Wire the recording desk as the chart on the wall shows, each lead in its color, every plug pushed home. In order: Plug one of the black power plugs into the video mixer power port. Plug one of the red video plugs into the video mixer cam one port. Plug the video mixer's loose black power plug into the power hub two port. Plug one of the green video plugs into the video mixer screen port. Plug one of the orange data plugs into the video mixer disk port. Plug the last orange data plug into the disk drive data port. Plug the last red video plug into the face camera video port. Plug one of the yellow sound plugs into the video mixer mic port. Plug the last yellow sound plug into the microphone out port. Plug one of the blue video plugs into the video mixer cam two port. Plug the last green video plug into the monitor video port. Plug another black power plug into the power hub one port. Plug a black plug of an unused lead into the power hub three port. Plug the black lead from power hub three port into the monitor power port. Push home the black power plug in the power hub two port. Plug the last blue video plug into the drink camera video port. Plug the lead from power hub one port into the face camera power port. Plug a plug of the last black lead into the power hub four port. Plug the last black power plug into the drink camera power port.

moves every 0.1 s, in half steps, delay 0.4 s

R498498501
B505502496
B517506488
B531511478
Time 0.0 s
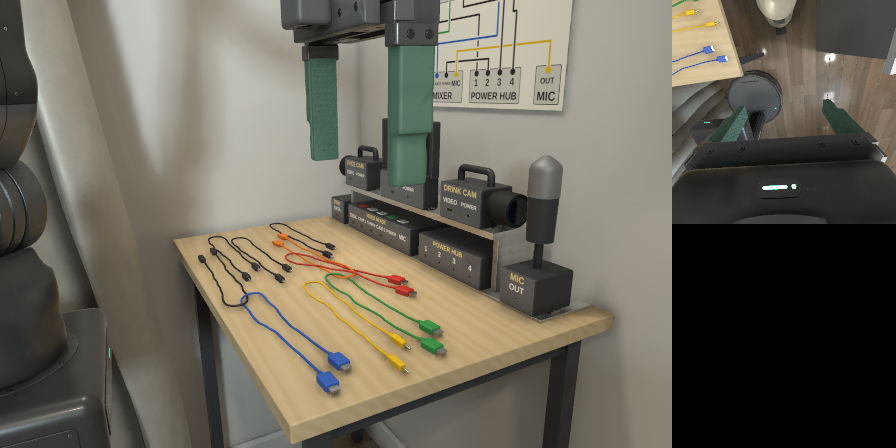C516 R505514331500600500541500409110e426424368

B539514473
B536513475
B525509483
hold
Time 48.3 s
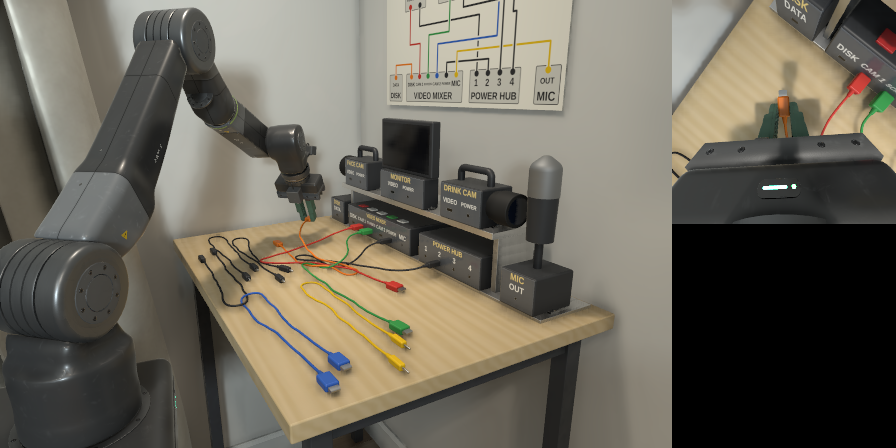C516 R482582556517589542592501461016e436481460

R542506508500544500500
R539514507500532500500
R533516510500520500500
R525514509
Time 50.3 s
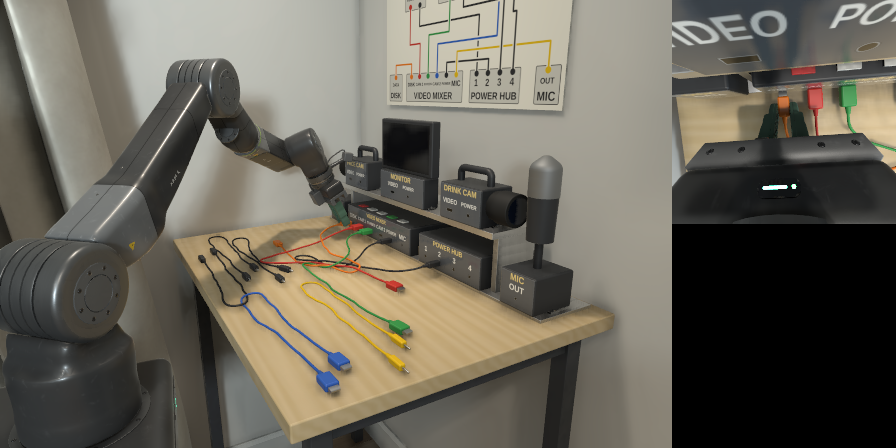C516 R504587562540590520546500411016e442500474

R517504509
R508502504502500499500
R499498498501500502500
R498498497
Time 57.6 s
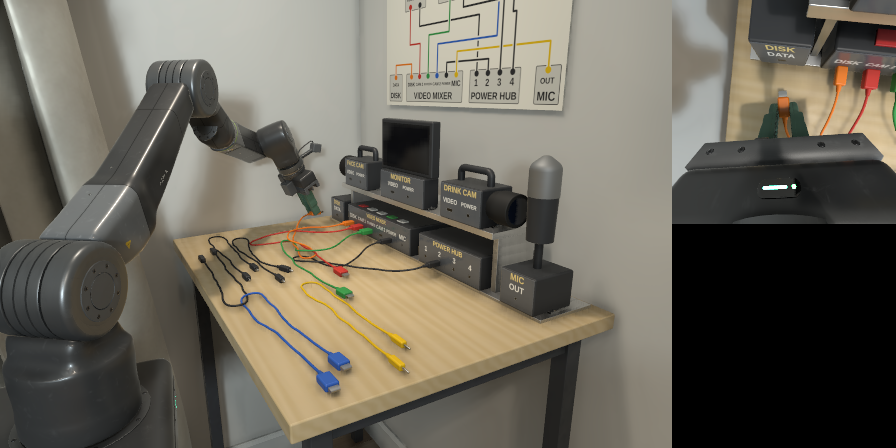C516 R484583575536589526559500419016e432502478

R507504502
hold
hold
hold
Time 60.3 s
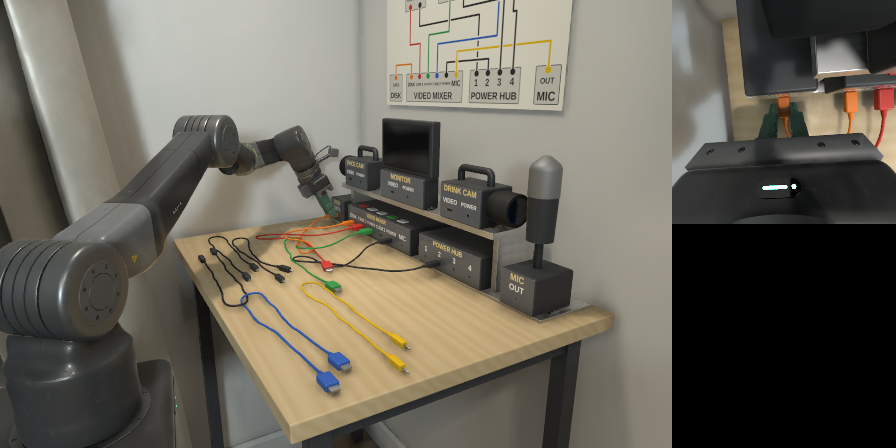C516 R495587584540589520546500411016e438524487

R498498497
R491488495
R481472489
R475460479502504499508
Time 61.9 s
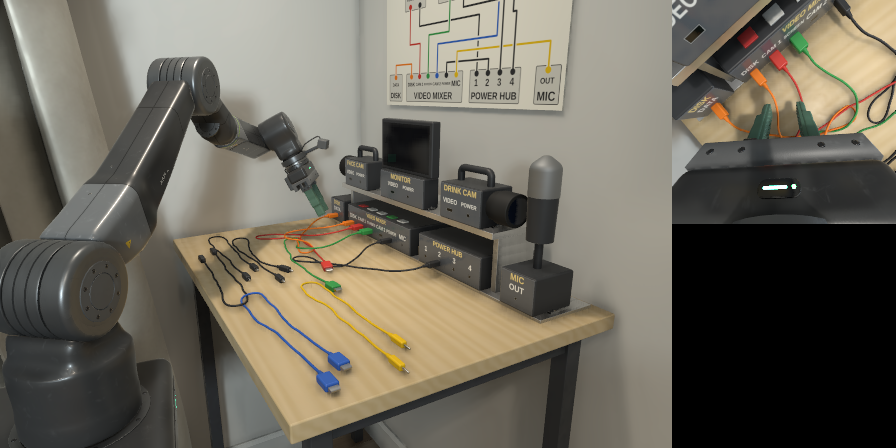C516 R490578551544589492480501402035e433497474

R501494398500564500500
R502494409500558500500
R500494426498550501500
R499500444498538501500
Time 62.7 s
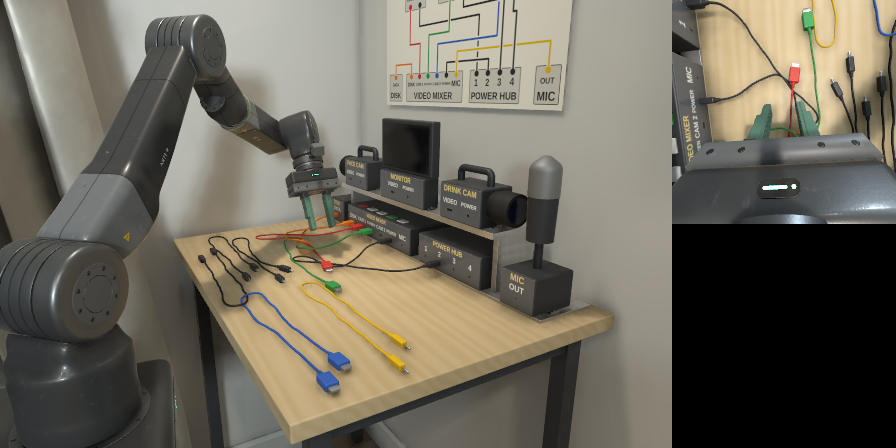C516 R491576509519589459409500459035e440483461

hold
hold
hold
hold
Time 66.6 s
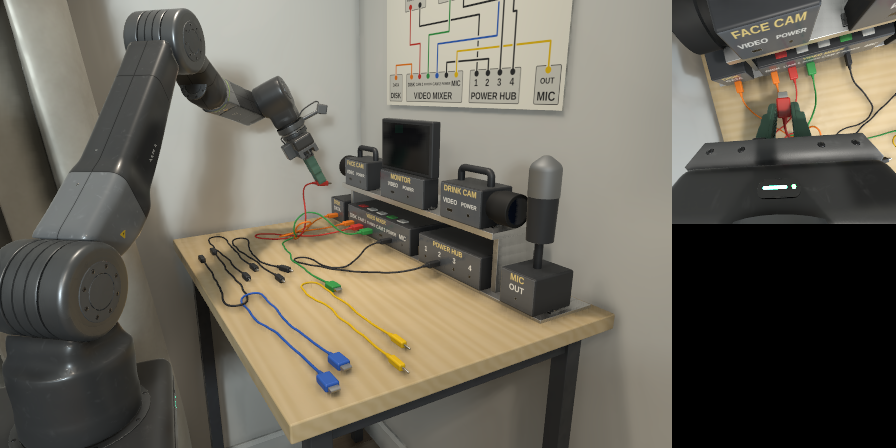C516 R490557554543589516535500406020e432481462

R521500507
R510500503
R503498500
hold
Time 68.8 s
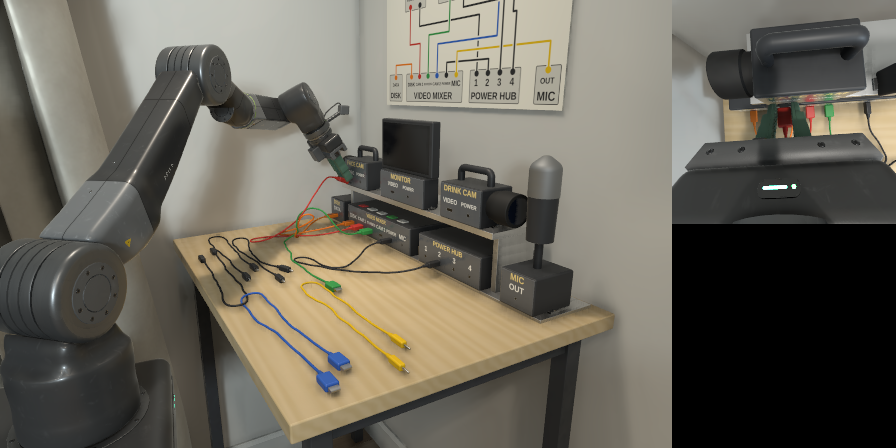C516 R506558566547585524546499411020e440494471

hold
hold
R498498497
R496498495
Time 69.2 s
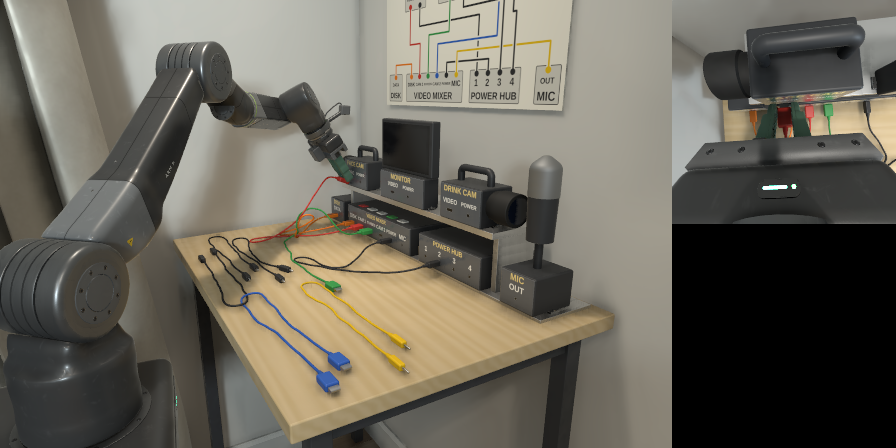C516 R506558566547585524545500411020e440493470

hold
hold
R498498497
hold
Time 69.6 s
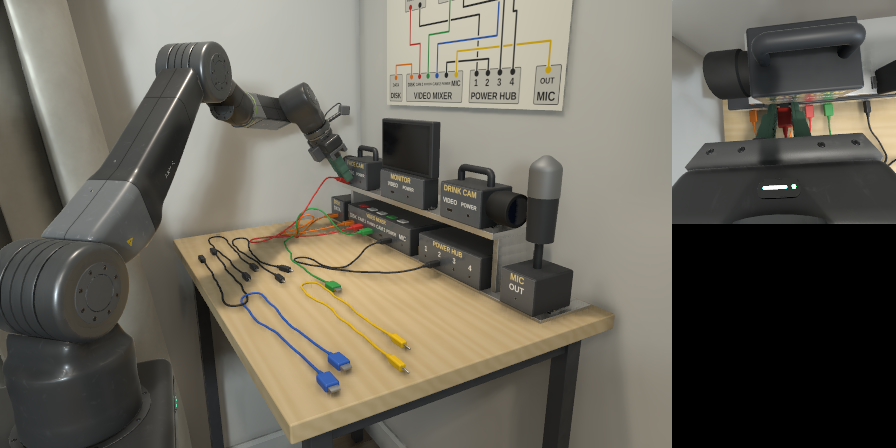C516 R506558566547585524545500411020e440493470

hold
R498498497504500492500
R496500495508500484500
R502502499509500483500
R508504504507500487500
R508504504504498492500
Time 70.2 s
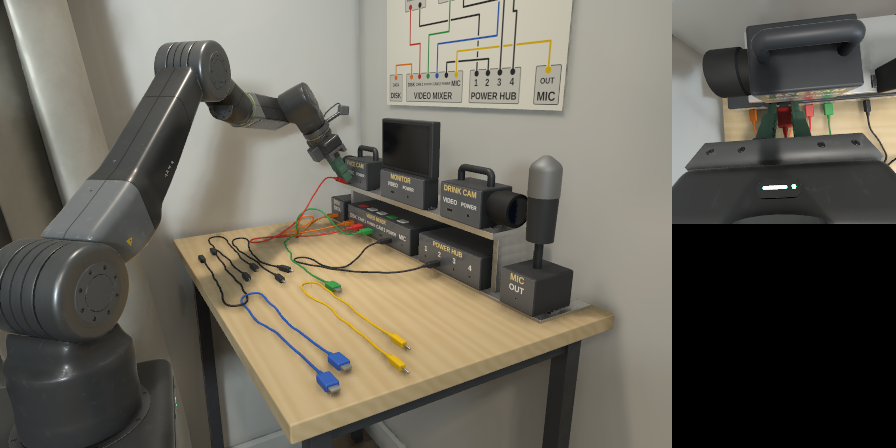C516 R505558565547585524545500411020e440492469

hold
R506496501499500506500
R506494501496500511500
R504494499496500508500
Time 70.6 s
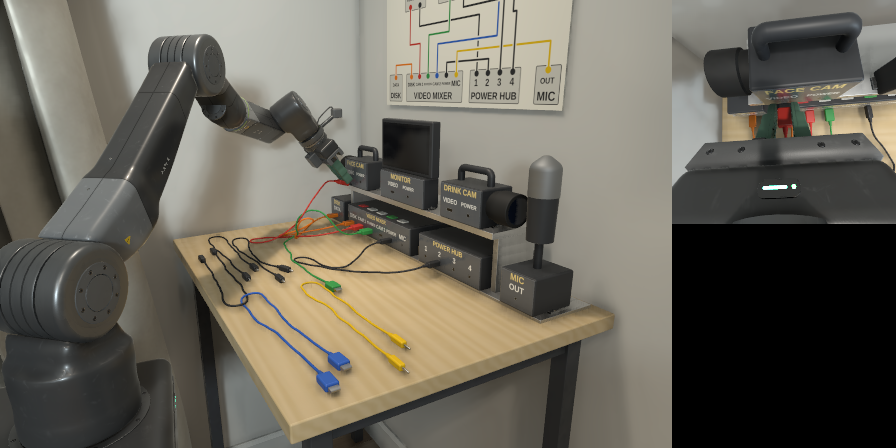C516 R506560566556578528545500411020e438490468

hold
R504496499503500495500
R502496499504500492500
R492494493502500496500
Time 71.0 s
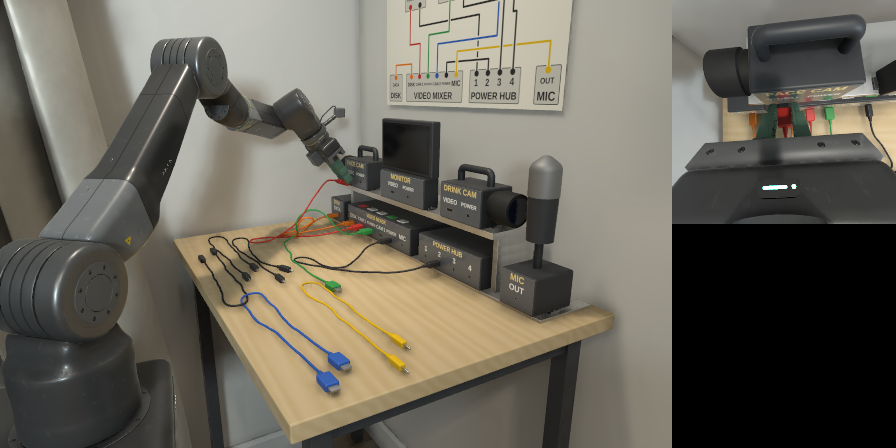C516 R506559566551582526546500411020e439491469

R481490489500500503500
R483492491
hold
hold
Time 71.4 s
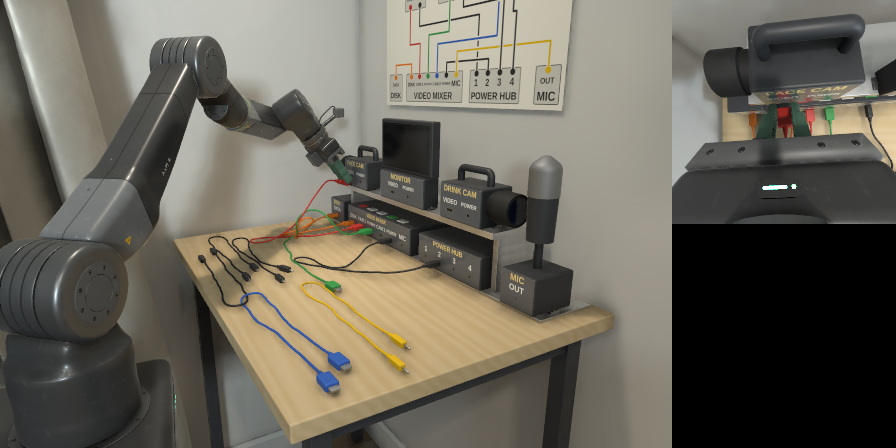C516 R506559566554580527546500411020e438491468

hold
R482496486500502500500
R465496475500504500500
R466500463500514500500
R478512453498526501500
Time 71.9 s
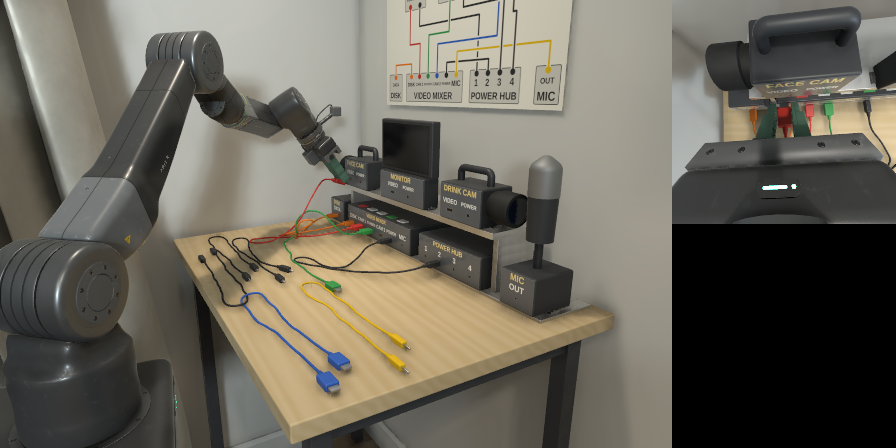C516 R503559565552581527546500411020e437489467

R491524441500540503500
R500530429500550503500
R503532423500556503500
R503534423498558501500
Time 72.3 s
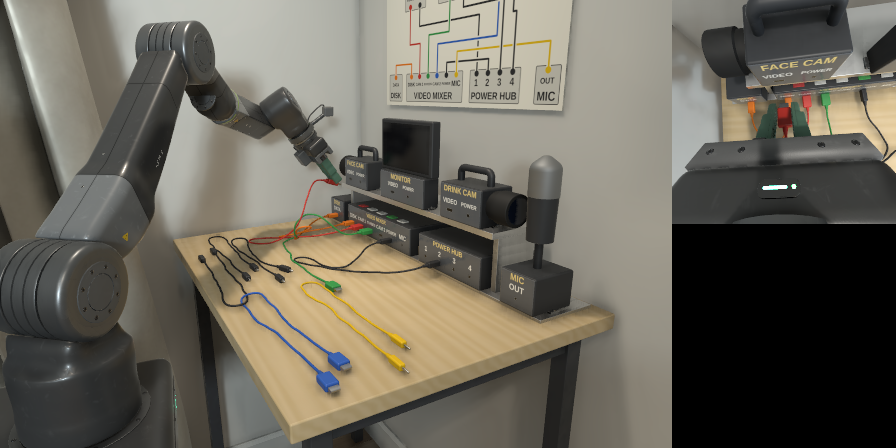C516 R498559560553581524541500409020e434485464

R503534423498558501500
R502534422500558503500
R503534423500558503500
R503534423500558503500
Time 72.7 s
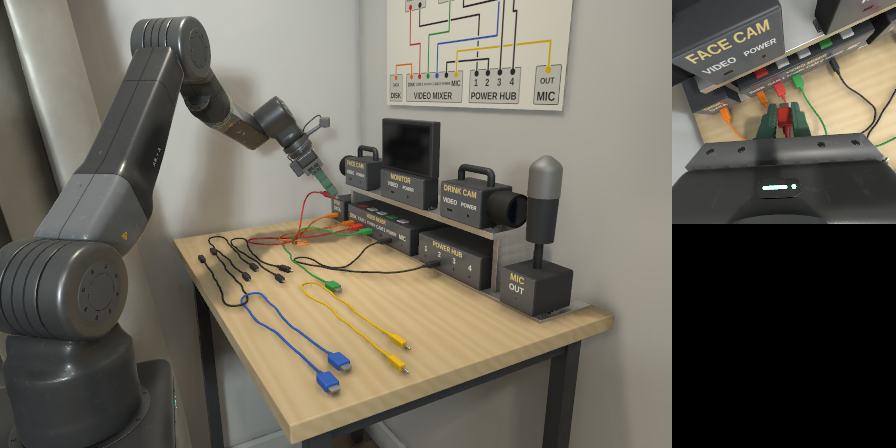C516 R497565546557582505507501400020e433484464

R503534423500558503500
R503532426501556502500
R502532438501546502500
R500532452501536502500
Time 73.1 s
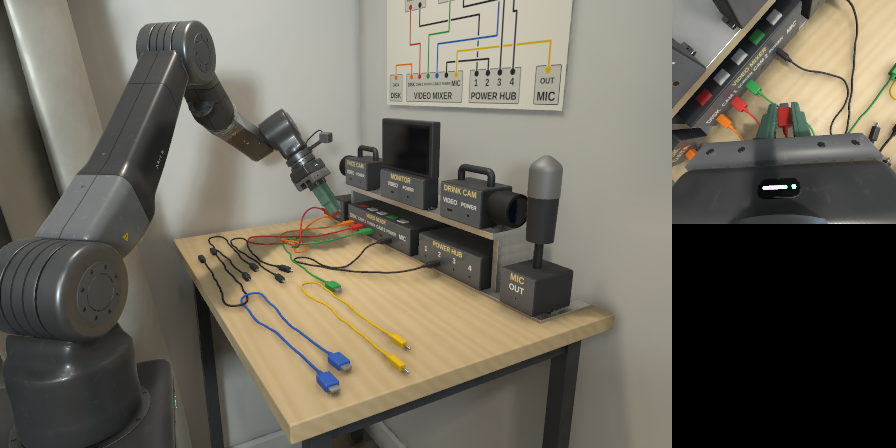C516 R498573530552583480464500407020e435485465

R499532470500522500500
R499534483500512500500
R499534493
R500530497500500500510
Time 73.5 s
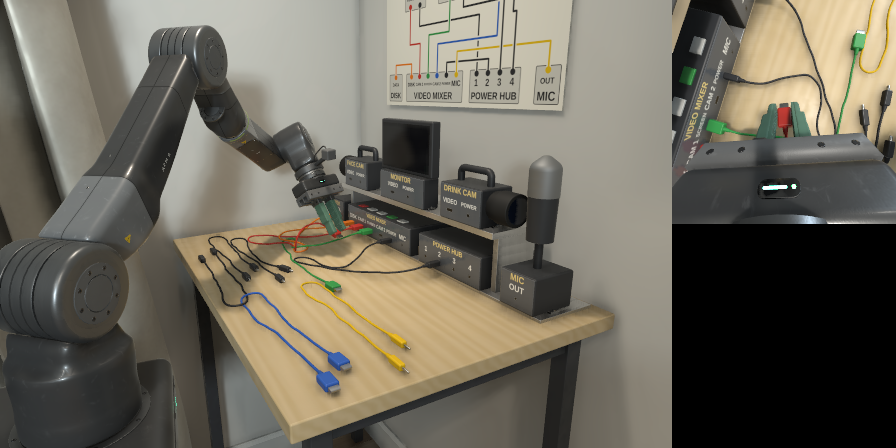C516 R499580515539584462430500428020e440487465

R499518498500500500508
hold
hold
hold
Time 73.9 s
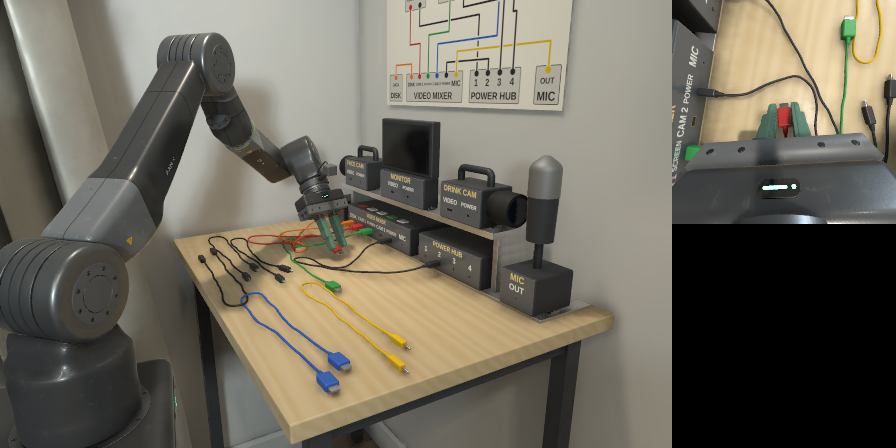C516 R499588510534584458422500437020e442490467

hold
hold
hold
hold
hold
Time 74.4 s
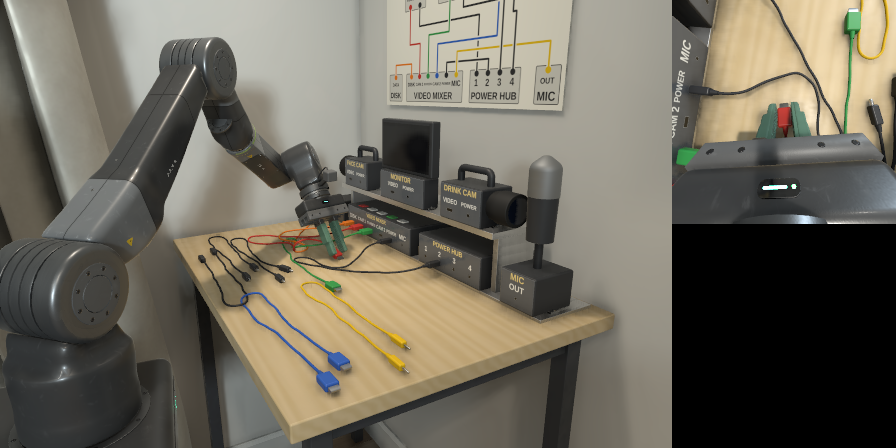C516 R499590510534584458422500437020e442491468

hold
hold
R499498498508498507508
R499496498518496514500
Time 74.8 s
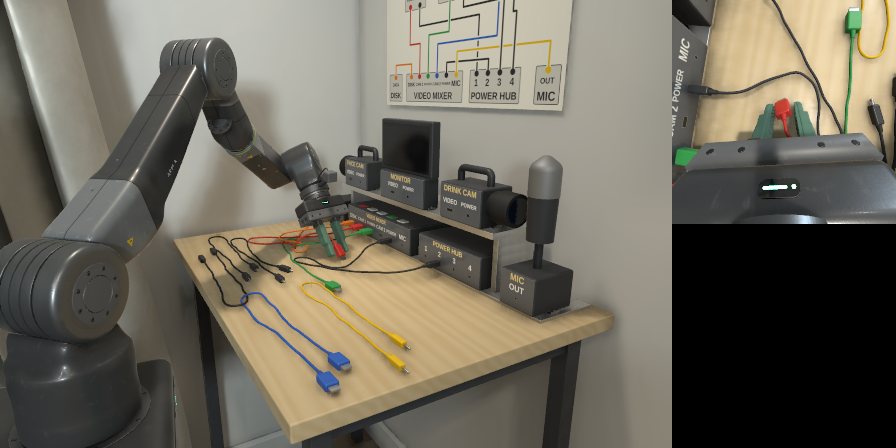C516 R499591510534584458422500437028e442491468

R500494497529494523500
R500494497538494531500
R500494497543492538500
R499492498546490542500
R499492498548490544500
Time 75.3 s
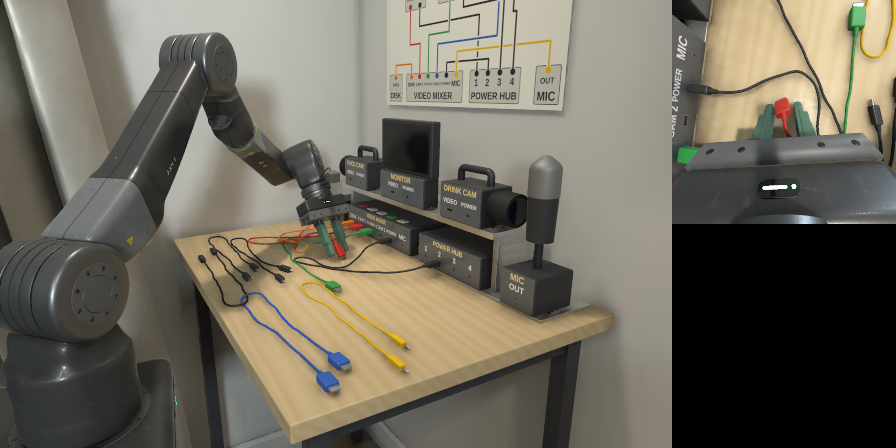C516 R500591510531588464423500436028e443489465

R500492497545490544500
R500492497539492540500
R500494500532494534500
R499496498524494524500
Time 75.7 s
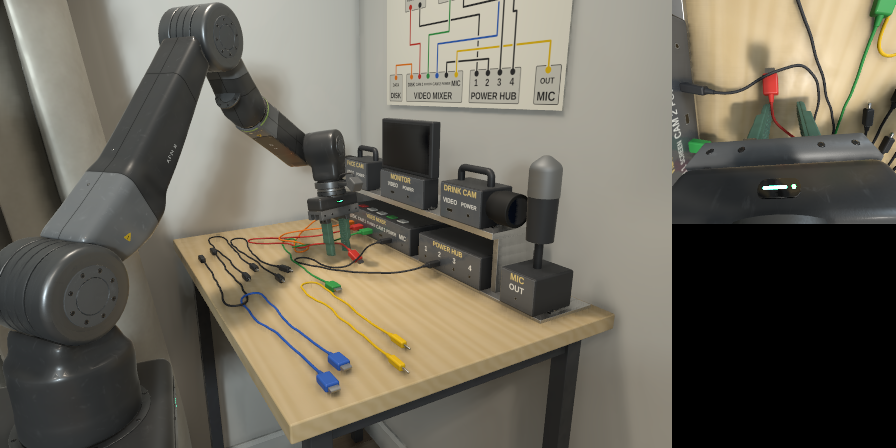C516 R500590510506600494427500431036e449479454

R499496498516496518500
R498496497509498511500
R498498497505500506500
hold
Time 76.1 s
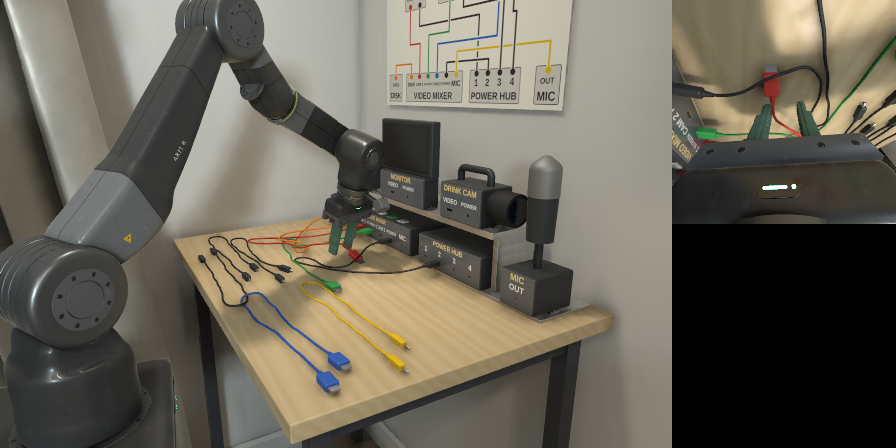C516 R500589510477595522432500427036e459478446

hold
R499498498
hold
hold
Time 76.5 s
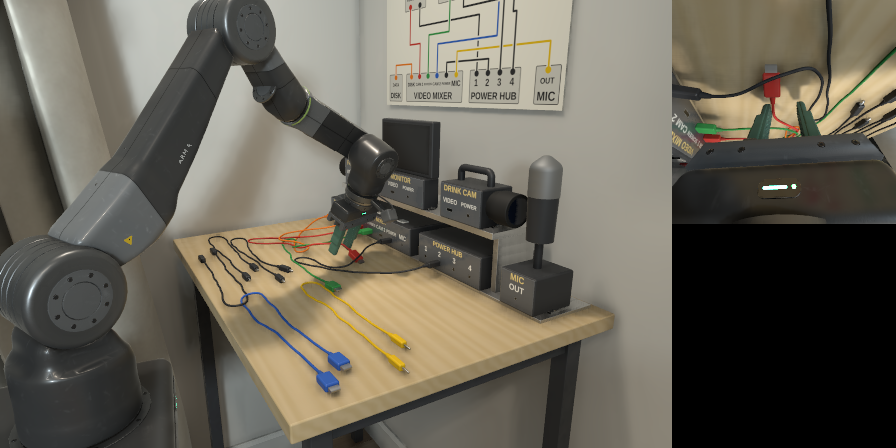C516 R500588510468590529433500426036e462479445

R503500498496502495497
R506500498491506489500
R512500498485510481500
R514502499481514476500
R516502500479514476500
R516502498480514478500
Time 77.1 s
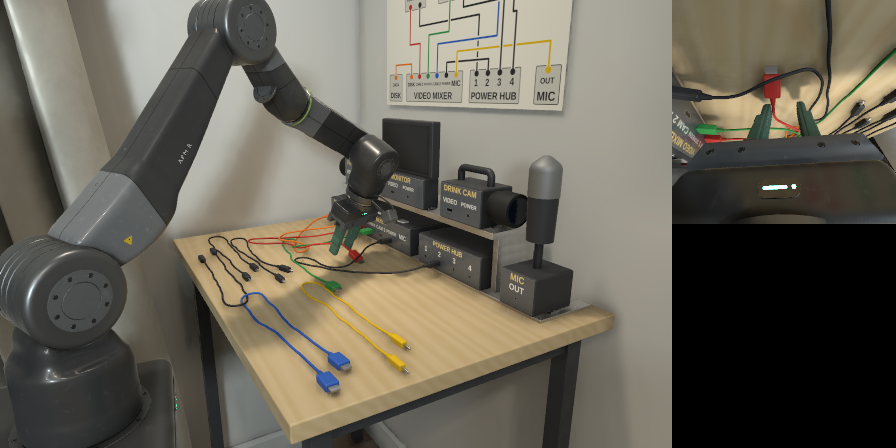C516 R500589510469590529433500426036e462479445

R513502497482510481500
R509500495486508486500
R508500494489504489500
R508500491490502490500
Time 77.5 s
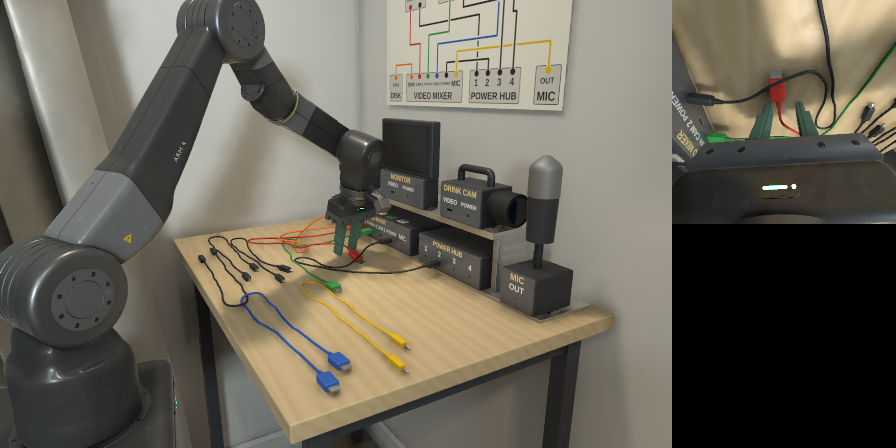C516 R503589510485597518426501432033e457478447

R505500491491500492500
R504500489491500492500
R506502488491500492500
R507502489491500492500
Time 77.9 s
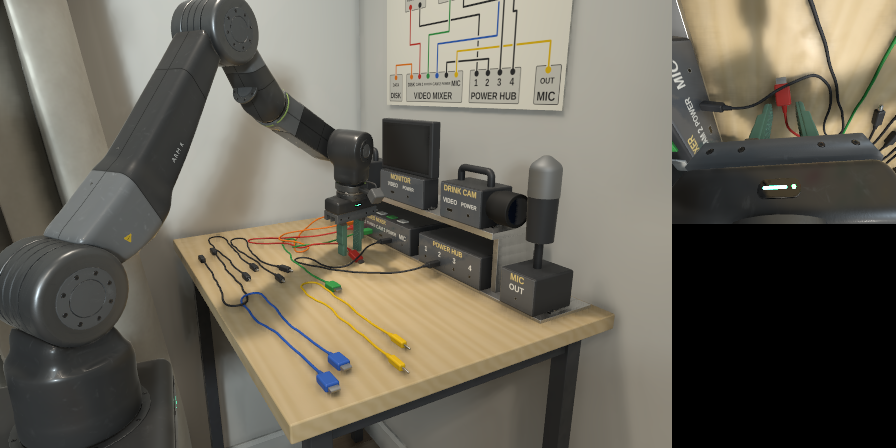C516 R506590510497600508423503437033e455479450

R505502491492500493500
R504500492493500495500
R502500493496500495500
R499498496498500497500
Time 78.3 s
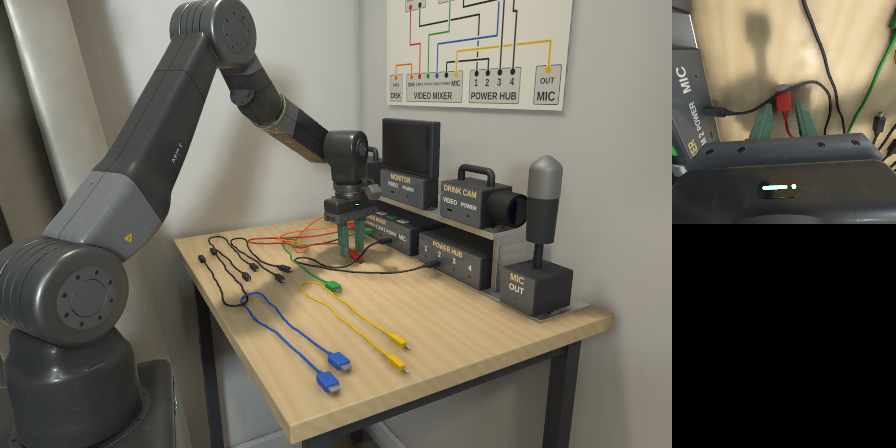C516 R507590508503600501423503437033e454479451

hold
R499498498
hold
hold
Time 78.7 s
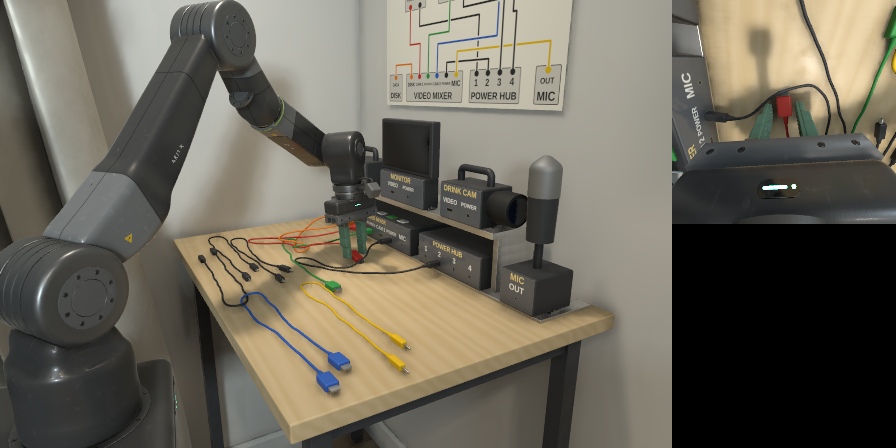C516 R509591507508600496423503437033e453480452

R503498498500502503500
R508498497500502503467
hold
hold
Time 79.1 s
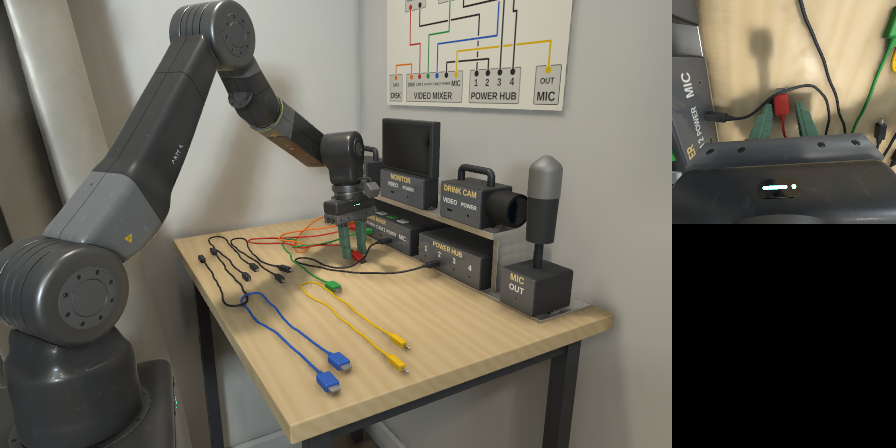C516 R508591507508600495423503437033e453480452

hold
hold
R500498497
hold
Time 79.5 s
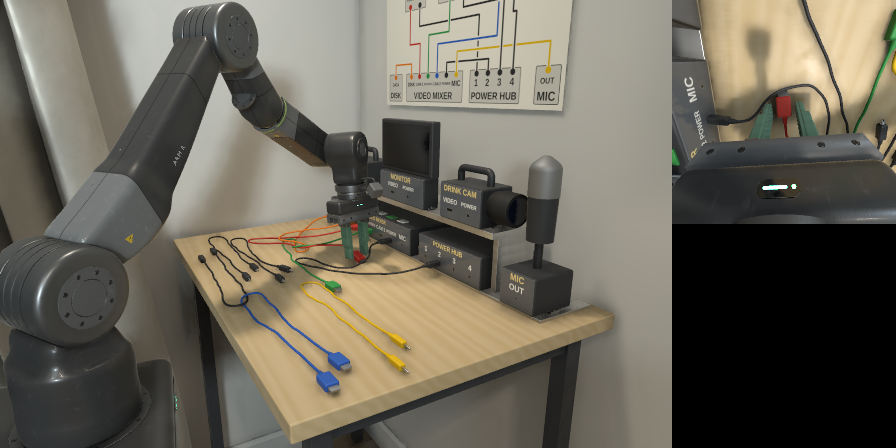C516 R510591507507600495422502437033e454481453

hold
R499498498
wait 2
R490494510
R482486519
R487468510
R501452494500500500500
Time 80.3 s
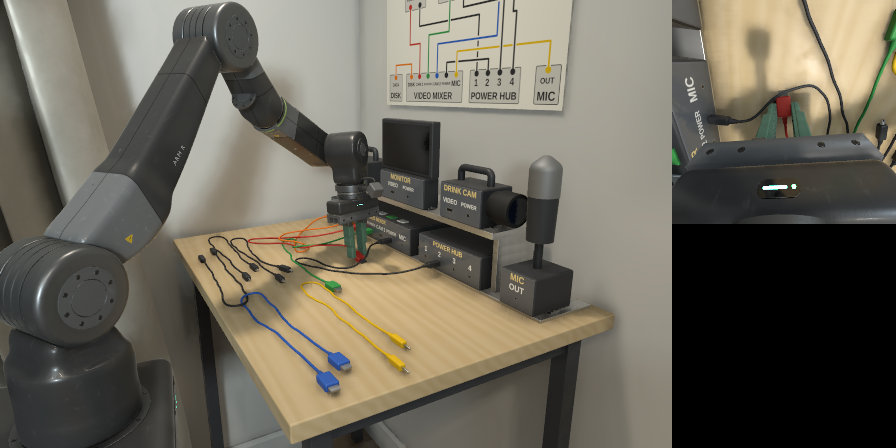C516 R510591507507600495422502437020e454481453

R505438491497496500500
R503430498496490498500
R488434517495476497500
R473442537492462493500
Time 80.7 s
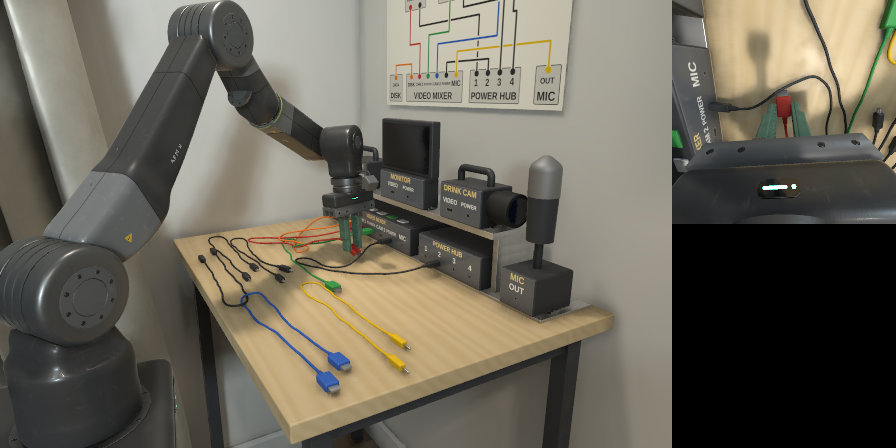C516 R507586509507600495422502437020e452480453

R459444558490448487500
R452440568490440485500
R454446574492436483500
R460454578495434484500
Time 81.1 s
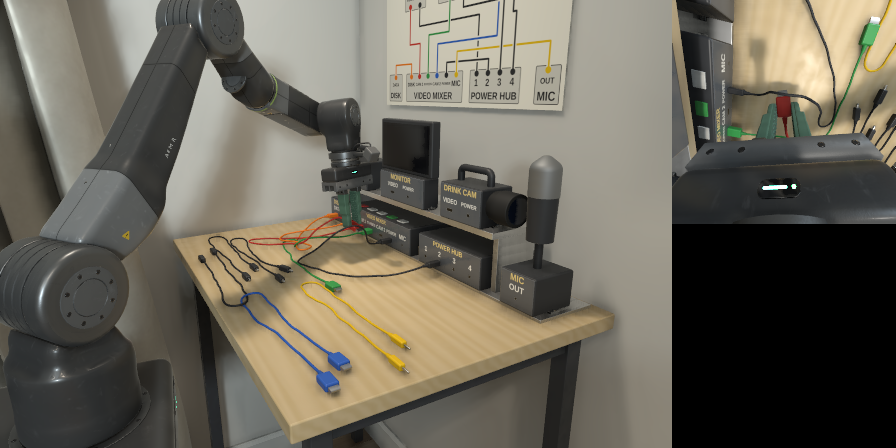C516 R506573511510599492431501427020e450476449

R465468581496434482500
R469478583498436481500
R475488584501438482500
R481494582502440483500
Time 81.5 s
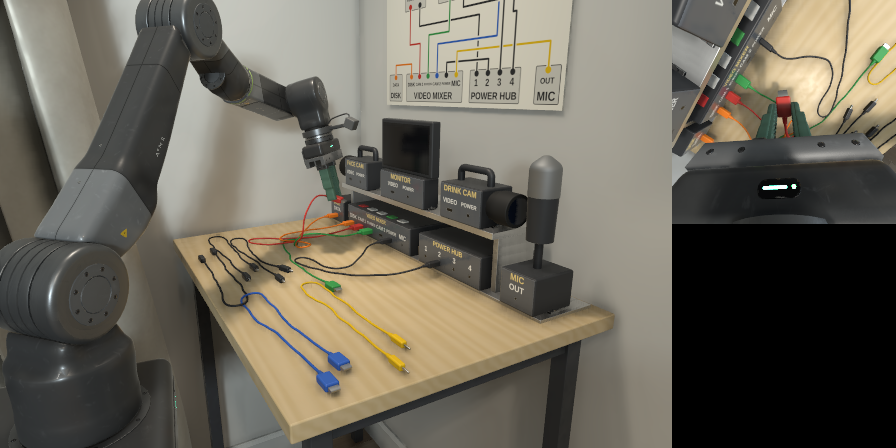C516 R497561527524597494471501404020e441476453

R490498571504448486500
R500500561504458489500
R521500549504474492500
R541504539503486495500
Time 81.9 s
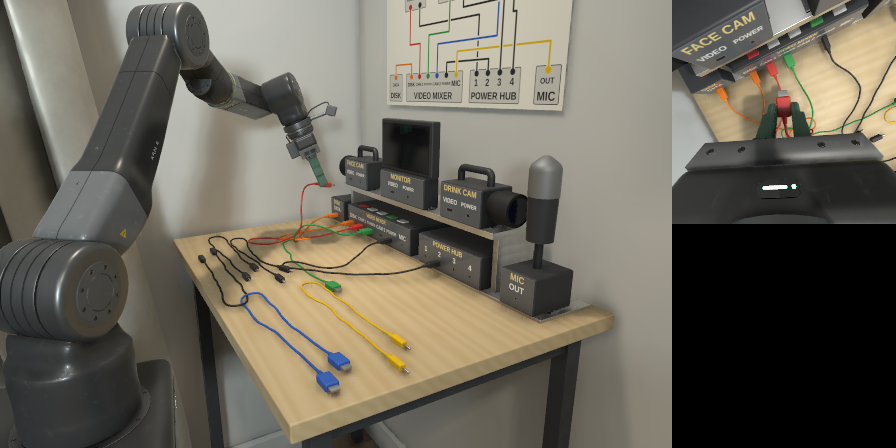C516 R491557546537593507519500402020e434479459

R546506530
R538502519
R525500509
R512498503
